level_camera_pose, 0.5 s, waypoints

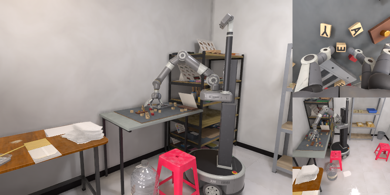R 102 440 1920, -6 100 0, -100 -6 1, 40, tips 0 -33 176, 30 124 157, 0 30 178, -30 125 157. Base. Camera 491, 0 17 99, 100 1 0
R525610730494600500400494501040t500500500i500500500m500500500r500500500 B500500500

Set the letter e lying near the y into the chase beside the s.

R525612730494600500400494501041
